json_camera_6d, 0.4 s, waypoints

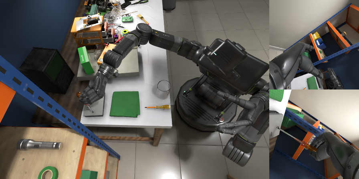R -231 38 674, -89 45 2, 40 82 -41, 15, tips 16 30 124, 21 60 125, 4 60 125, -12 59 121, -28 57 110. L 285 67 497, -98 -18 13, 21 -88 41, 96, tips 15 12 123, 21 -106 124, 4 -106 125, -13 -107 122, -28 -104 102. Camera 1530, -7 -51 -86
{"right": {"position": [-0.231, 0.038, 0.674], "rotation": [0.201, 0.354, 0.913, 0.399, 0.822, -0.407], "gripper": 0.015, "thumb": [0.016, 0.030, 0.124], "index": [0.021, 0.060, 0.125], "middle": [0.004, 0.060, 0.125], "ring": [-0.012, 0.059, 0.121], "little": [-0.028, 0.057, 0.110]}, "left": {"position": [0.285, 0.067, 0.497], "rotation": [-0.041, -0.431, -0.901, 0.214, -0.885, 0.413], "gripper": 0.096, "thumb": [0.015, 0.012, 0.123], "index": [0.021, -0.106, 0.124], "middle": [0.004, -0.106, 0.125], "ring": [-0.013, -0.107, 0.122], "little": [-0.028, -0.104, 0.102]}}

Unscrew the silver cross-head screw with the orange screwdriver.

{"right": {"position": [-0.231, 0.039, 0.673], "rotation": [0.250, 0.394, 0.885, 0.087, 0.901, -0.425], "gripper": 0.000, "thumb": [0.019, 0.073, 0.102], "index": [0.020, 0.030, 0.109], "middle": [0.005, 0.051, 0.120], "ring": [-0.012, 0.055, 0.120], "little": [-0.028, 0.057, 0.110]}, "left": {"position": [0.286, 0.068, 0.497], "rotation": [-0.041, -0.431, -0.901, 0.212, -0.885, 0.414], "gripper": 0.096, "thumb": [0.015, 0.012, 0.123], "index": [0.021, -0.106, 0.124], "middle": [0.004, -0.106, 0.125], "ring": [-0.013, -0.107, 0.122], "little": [-0.028, -0.104, 0.102]}}
